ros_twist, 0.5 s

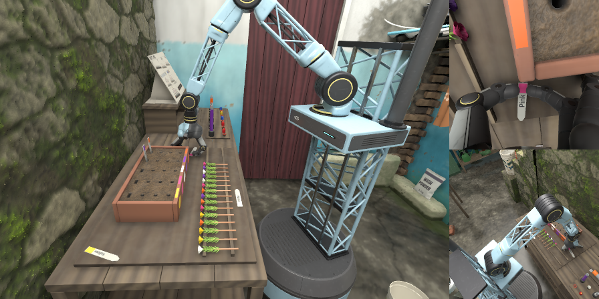R 625 -244 19, 2 0 -100, 89 -46 2, 11, tips 0 -20 157, 30 113 166, 0 14 160, -30 114 166. Camera 812 753 553, -31 -84 -44, -94 33 4

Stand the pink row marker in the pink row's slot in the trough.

twist: {linear: {x: 0.044, y: 0.049, z: 0.203}, angular: {x: -0.01, y: -0.25, z: -0.33}}
gripper: {position: 0.007}
thumb: {thumb_x: 0.000, thumb_y: 0.000, thumb_z: 0.000}
index: {index_x: 0.000, index_y: 0.008, index_z: -0.006}
middle: {middle_x: 0.000, middle_y: 0.002, middle_z: 0.000}
ring: {ring_x: 0.000, ring_y: 0.008, ring_z: -0.005}
